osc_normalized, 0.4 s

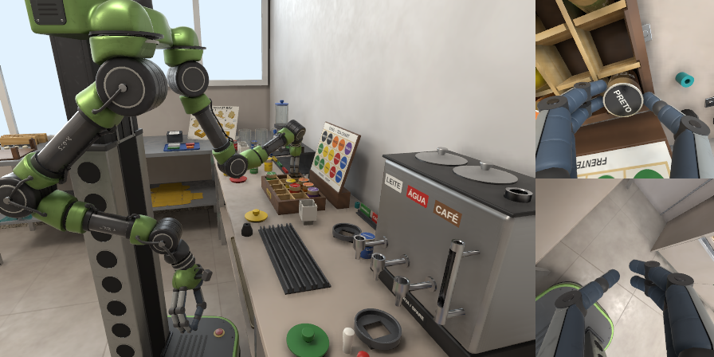R 175 -303 740, 14 -61 -78, -50 -72 48, 12, tips 0 -15 146, 12 14 147, -12 14 147. L 494 567 862, 0 -1 -100, 14 99 -1, 45, tips 0 31 145, 12 -31 147, -12 -32 147. Base. Camera 383 -919 1358, -2 94 -34, 100 2 0

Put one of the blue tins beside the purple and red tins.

[0.000, 0.000, 0.000, 0.000, 0.000, 0.000, 0.81, 0.000, 0.000, 0.000, 0.000, 0.000, 0.000, 0.000, 0.000, 0.000, 0.001, -0.003, 0.052, 0.000, 0.000, 0.000, 0.02, 0.000, 0.046, 0.000, 0.000, -0.032, -0.001, 0.000, -0.033, -0.001, 0.000, 0.000, 0.000]
